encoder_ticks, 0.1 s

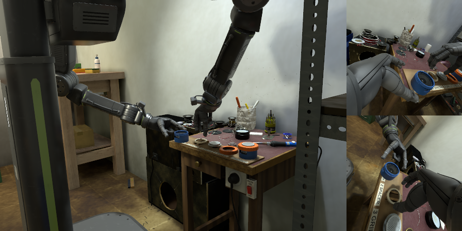R joints 83 35 -144 100 -54 -8 128, 406 -111 614, 2 6 -100, 35 94 6, 50, tips 12 8 104, 20 70 105, 5 71 105, -9 34 56, -18 33 50. L joints -5 26 -41 88 -53 6 141, 383 16 588, 8 -89 -44, -100 -9 0, 80, tips 12 7 104, 20 -86 105, 5 -86 106, -9 -34 55, -18 -33 50. Torso joints 621. Base. Camera -233 -819 858, 58 79 -19, 80 -60 -4
2998,2445,413,3189,1433,1955,3509,50,12,8,104,20,70,105,5,71,105,-9,34,56,-18,33,50,1989,2339,1577,3044,1447,2119,3648,80,12,7,104,20,-86,105,5,-86,106,-9,-34,55,-18,-33,50,621,0,0,2048

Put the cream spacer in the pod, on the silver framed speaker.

3019,2396,375,3185,1524,1938,3460,50,13,8,104,20,70,105,5,71,105,-9,33,55,-17,33,51,1982,2330,1586,3041,1443,2120,3642,80,12,6,105,20,-86,105,5,-85,105,-9,-34,55,-18,-33,50,621,0,0,2048
